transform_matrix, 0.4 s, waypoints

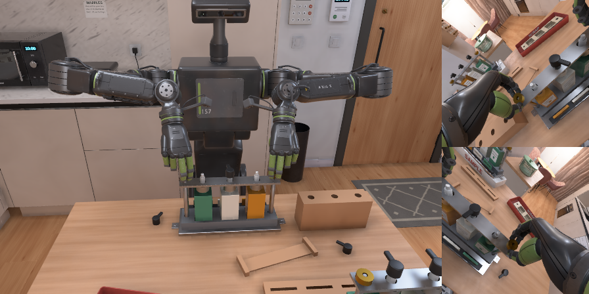R 416 -109 186, -1 0 -100, 97 23 -1, 18, tips 15 30 124, 25 64 125, 6 62 125, -10 43 56, -22 41 51. L 408 143 181, 2 0 -100, -98 18 -1, 19, tips 15 -30 124, 24 -64 125, 7 -63 125, -10 -43 56, -22 -42 51. Base. Camera 1160 -41 664, -88 4 -47, 4 100 0
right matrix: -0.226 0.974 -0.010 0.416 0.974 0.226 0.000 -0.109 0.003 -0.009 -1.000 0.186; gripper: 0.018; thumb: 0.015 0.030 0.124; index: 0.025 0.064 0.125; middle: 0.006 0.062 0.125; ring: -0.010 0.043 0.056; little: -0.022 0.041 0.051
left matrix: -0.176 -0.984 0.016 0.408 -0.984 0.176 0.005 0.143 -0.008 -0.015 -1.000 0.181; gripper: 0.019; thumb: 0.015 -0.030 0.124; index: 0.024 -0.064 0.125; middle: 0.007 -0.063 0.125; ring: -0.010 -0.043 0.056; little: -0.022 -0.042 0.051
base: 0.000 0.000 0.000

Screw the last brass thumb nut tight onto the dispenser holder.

right matrix: -0.226 0.974 -0.011 0.417 0.974 0.226 0.001 -0.110 0.003 -0.010 -1.000 0.183; gripper: 0.004; thumb: 0.018 0.046 0.119; index: 0.023 0.053 0.122; middle: 0.006 0.057 0.123; ring: -0.010 0.044 0.056; little: -0.021 0.041 0.051
left matrix: -0.176 -0.984 0.016 0.408 -0.984 0.176 0.005 0.143 -0.007 -0.015 -1.000 0.181; gripper: 0.004; thumb: 0.017 -0.049 0.118; index: 0.022 -0.052 0.121; middle: 0.006 -0.056 0.123; ring: -0.010 -0.042 0.057; little: -0.021 -0.041 0.051
